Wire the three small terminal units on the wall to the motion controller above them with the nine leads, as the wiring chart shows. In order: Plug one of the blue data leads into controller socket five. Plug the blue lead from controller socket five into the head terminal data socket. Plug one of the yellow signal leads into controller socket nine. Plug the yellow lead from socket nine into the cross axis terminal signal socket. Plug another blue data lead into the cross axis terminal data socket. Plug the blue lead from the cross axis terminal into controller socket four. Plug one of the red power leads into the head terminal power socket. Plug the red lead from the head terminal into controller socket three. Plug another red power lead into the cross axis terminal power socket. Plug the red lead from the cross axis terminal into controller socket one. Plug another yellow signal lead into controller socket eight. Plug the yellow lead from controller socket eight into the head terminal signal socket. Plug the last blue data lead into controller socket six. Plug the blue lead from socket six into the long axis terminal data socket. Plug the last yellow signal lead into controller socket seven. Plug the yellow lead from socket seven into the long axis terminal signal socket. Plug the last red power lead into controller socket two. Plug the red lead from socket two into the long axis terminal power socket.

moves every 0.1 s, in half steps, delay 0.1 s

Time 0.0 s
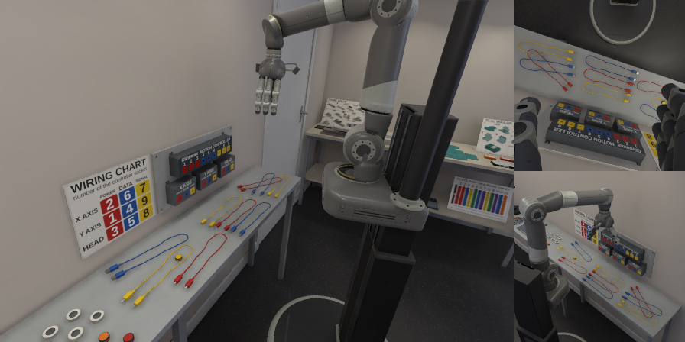C524 R516549527500600500479500402152t500408676i530590678m500590678r470590678e592468465

hold
B495500498
B485500495
B476500492
B477500492
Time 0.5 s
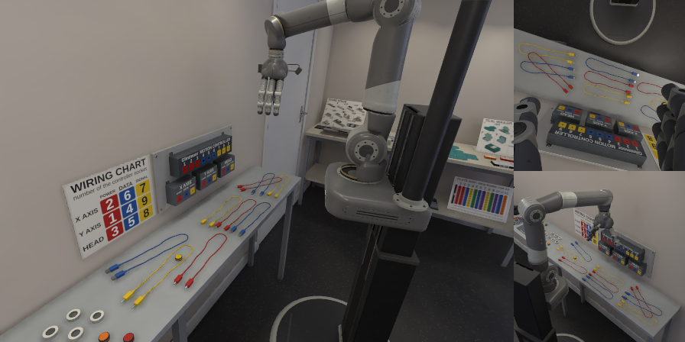C524 R518549527500600500478500402152t500408676i530590678m500590678r470590678e595468465

hold
hold
hold
hold
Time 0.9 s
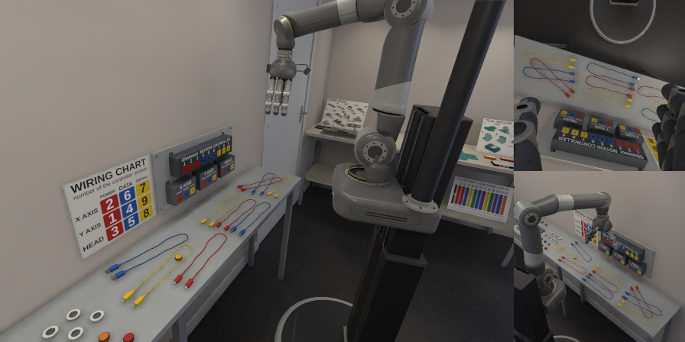C524 R526549527500600500477500403152t500408676i530590678m500590678r470590678e601468464

hold
hold
hold
hold
